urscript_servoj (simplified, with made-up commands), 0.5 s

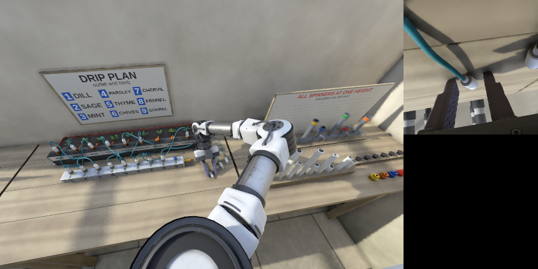R joints 51 93 -120 92 -66 101 -154, 597 -113 16, -70 -13 -70, 18 -98 0, 32. Torso joints 666. Base. Head -9 46. Camera 249 -12 658, 68 -11 -72, -15 -99 0
servoj([0.8875, 1.6266, -2.0881, 1.6122, -1.1600, 1.7609, -2.6843])
rq_move(182)
set_torso([0.666])
set_base([0.000, 0.000, 0.0000])
set_head([-0.1551, 0.8092])

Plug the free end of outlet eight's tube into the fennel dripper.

servoj([0.8882, 1.6230, -2.0897, 1.6079, -1.1585, 1.7585, -2.6804])
rq_move(255)
